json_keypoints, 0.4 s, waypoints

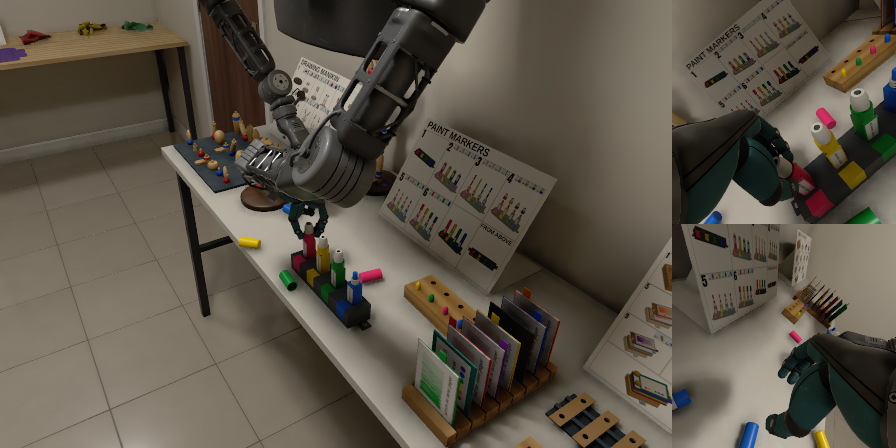R -97 -273 954, 3 0 -100, 8 100 0, 50, tips 15 15 124, 24 79 125, 6 79 125, -10 40 66. L 48 -78 909, 0 1 -100, 95 -32 0, 21, tips 17 -28 124, 24 -65 125, 6 -63 125, -10 -43 55. Base. Camera 683 706 1585, -57 -62 -54, -74 67 1
{"right": {"points": [-100.1, -272.7, 1074.1, -99.6, -307.9, 954.2, -94.4, -238.5, 954.0], "thumb": [14.9, 14.6, 124.1], "index": [23.8, 79.1, 125.3], "middle": [6.4, 79.3, 125.2], "ring": [-9.8, 39.9, 65.8]}, "left": {"points": [47.4, -78.7, 1029.0, 67.2, -84.5, 909.0, 28.1, -71.4, 909.0], "thumb": [16.5, -27.9, 123.7], "index": [24.1, -64.9, 125.4], "middle": [5.5, -63.4, 125.0], "ring": [-9.9, -43.2, 55.4]}, "base": [0.0, 0.0, 0.000]}

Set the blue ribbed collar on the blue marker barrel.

{"right": {"points": [-164.6, -288.2, 1043.2, -140.4, -315.0, 923.5, -168.7, -250.7, 924.0], "thumb": [15.1, 14.1, 124.1], "index": [23.7, 79.4, 125.3], "middle": [6.3, 79.6, 125.1], "ring": [-9.9, 40.7, 65.0]}, "left": {"points": [46.6, -76.7, 1065.3, 75.6, -86.0, 945.2, 18.1, -65.8, 945.3], "thumb": [15.4, -18.8, 123.7], "index": [24.1, -74.9, 125.4], "middle": [5.5, -74.4, 125.0], "ring": [-9.9, -42.2, 60.4]}}
